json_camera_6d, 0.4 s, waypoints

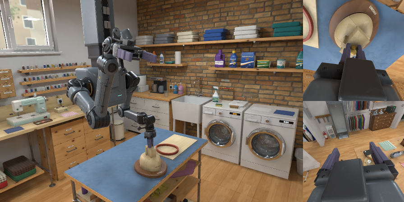R -33 -150 709, 61 36 -70, -77 7 -63, 94. L -8 345 1590, 3 97 23, -49 22 -85, 21. Base. Camera 903, -3 -97 -23
{"right": {"position": [-0.033, -0.150, 0.709], "rotation": [0.183, -0.929, -0.323, -0.772, 0.068, -0.632], "gripper": 0.094}, "left": {"position": [-0.008, 0.345, 1.590], "rotation": [0.874, 0.086, -0.479, -0.485, 0.220, -0.846], "gripper": 0.021}, "base": [0.000, 0.000, 0.000]}

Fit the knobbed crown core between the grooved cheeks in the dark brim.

{"right": {"position": [-0.033, -0.150, 0.709], "rotation": [0.182, -0.928, -0.324, -0.772, 0.069, -0.632], "gripper": 0.094}, "left": {"position": [-0.007, 0.383, 1.599], "rotation": [0.873, 0.086, -0.479, -0.486, 0.220, -0.846], "gripper": 0.000}, "base": [0.000, 0.000, 0.000]}
